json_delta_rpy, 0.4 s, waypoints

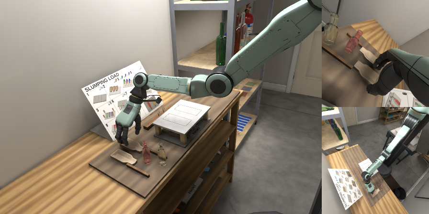R 719 157 64, 13 -2 -99, 12 99 -1, 65, tips 19 14 148, 31 98 150, 8 98 150, -14 48 80. Base. Camera 127 786 697, 47 -72 -50, -86 -50 -10

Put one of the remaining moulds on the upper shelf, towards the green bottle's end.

{"arm": {"position": {"x": 1.1, "y": 3.7, "z": 1.3}, "rotation": {"roll": 0.1, "pitch": -0.1, "yaw": 0.0}, "thumb": {"thumb_x": 0.1, "thumb_y": 0.1, "thumb_z": 0.0}, "index": {"index_x": -0.1, "index_y": -0.2, "index_z": 0.0}, "middle": {"middle_x": -0.2, "middle_y": 0.3, "middle_z": -0.1}, "ring": {"ring_x": 0.0, "ring_y": 0.1, "ring_z": 0.0}}, "base": {"forward": -0.1, "left": 0.0, "turn_left": 0.0}}
